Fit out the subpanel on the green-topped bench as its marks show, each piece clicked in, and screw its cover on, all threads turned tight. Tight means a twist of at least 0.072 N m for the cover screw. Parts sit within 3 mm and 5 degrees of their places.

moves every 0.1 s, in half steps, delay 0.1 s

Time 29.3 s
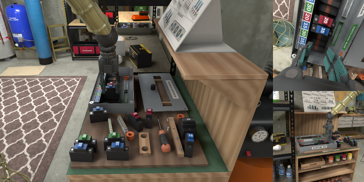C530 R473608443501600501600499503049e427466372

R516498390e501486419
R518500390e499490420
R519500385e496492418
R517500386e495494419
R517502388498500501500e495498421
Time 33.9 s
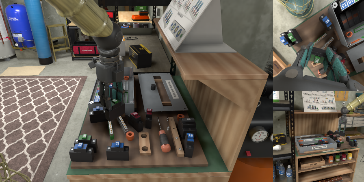C530 R480596402500600500566500575041e428467320

R490500550502436499500e530528502
R492498549502436499500e530528506
R491498548500436500500e529528509
R490500548500438500500e529528511
R490500548500438500500e528528513
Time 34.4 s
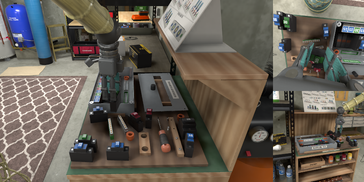C530 R478596415500600500511500599041e436474322

R490498550501436502500
R492500549503436501500
R491500548502438499500e526526518
R490500548500436500500e526528520
R490498548500436500500e525526523
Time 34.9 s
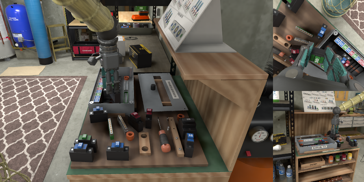C530 R476596428500600500453500588041e444481326

R490500550502436499500e523526524
R490500550502438499500e522526526
R491500548500438500500e523528528
R491500548500436500500
R490504550503436501500
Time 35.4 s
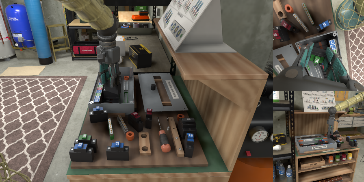C530 R474596441500600499411500546041e450489334

R490506548502440499500
R493508539500448500500e518526526
R494508530500460500500e517526519
R496510518502476499500
R498510507502488499500
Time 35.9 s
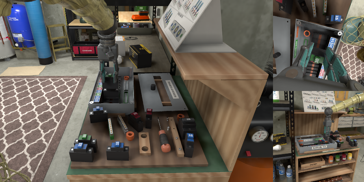C530 R472598452500600500400500501041e455495341

R497506503
hold
hold
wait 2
R497504499
R497512499
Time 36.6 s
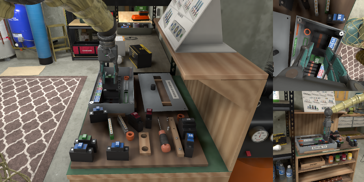C530 R472599452500600500400500498041e456496342

R497526499
R498538501
R498548501
R500550500e513524512
R498542501e512522509
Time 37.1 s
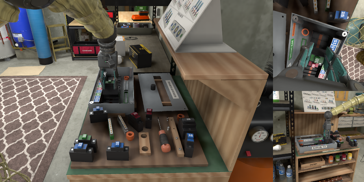C530 R471608452500600500400500498041e457499344

R498532501e507516508
R500520500e505508507
R500512500e503506503
Re503504501
hold
